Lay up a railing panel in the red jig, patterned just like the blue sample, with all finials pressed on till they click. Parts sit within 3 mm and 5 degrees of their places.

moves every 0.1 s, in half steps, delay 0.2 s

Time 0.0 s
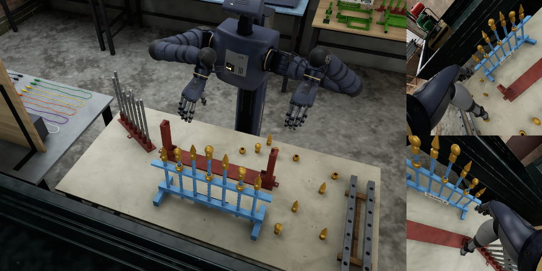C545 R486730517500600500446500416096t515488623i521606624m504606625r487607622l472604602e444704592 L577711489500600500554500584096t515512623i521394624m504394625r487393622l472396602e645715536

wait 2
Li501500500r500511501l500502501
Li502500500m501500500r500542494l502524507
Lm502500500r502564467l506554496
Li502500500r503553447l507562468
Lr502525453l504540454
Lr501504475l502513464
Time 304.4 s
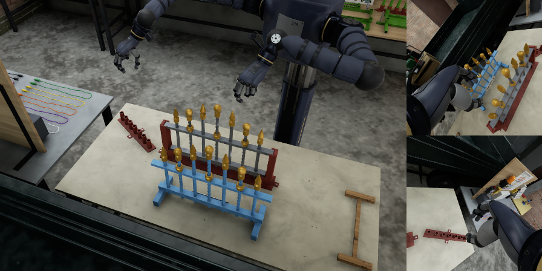C545 R415706561500600500407500462040t515519624i524574625m506574625r490541566l478540559e470653645 L534694497498600499578503563040t515481625i524426626m506425626r490460566l479461559e627660478

L559486474500490496500
L532496485500496498500
hold
L500502500
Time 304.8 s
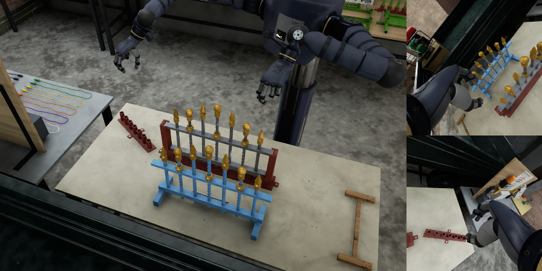C545 R415706561500600500407500462040t515519624i524574625m506574625r490541566l478540559e470653645 L551689489500600500568500573040t515481625i524426626m506425626r490460566l479461559e642659479

hold
hold
hold
hold
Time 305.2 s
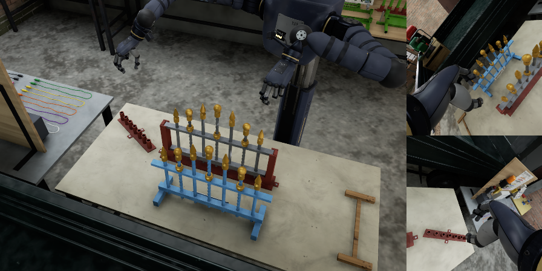C545 R415706561500600500407500462040t515519624i524574625m506574625r490541566l478540559e470653645 L552689489500600500568500573040t515481625i524426626m506425626r490460566l479461559e644659479

hold
hold
hold
hold
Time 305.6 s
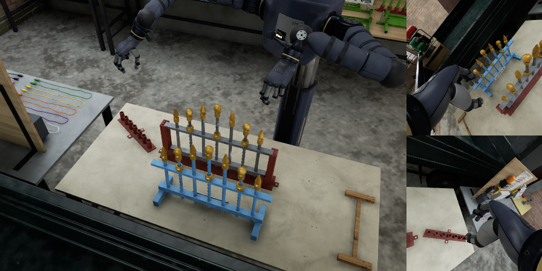C545 R415706561500600500407500462040t515519624i524574625m506574625r490541566l478540559e470653645 L553689489500600500568500573040t515481625i524426626m506425626r490460566l479461559e644659479

hold
hold
hold
hold
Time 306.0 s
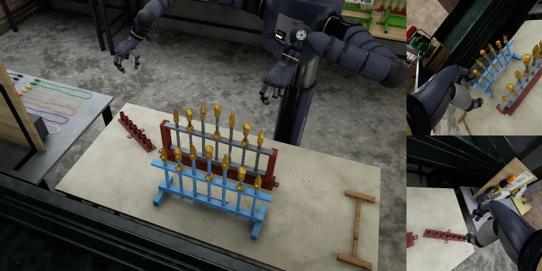C545 R415706561500600500407500462040t515519624i524574625m506574625r490541566l478540559e470653645 L552689489500600500568500573040t515481625i524426626m506425626r490460566l479461559e644659479

hold
hold
hold
hold
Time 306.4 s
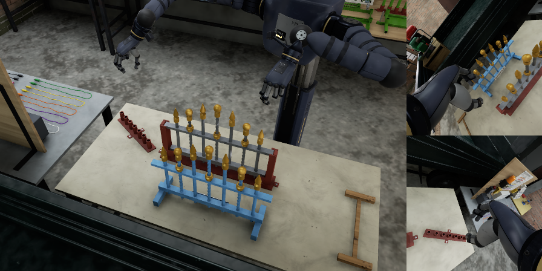C545 R415706561500600500407500462040t515519624i524574625m506574625r490541566l478540559e470653645 L552689489500600500568500573040t515481625i524426626m506425626r490460566l479461559e644659479

done
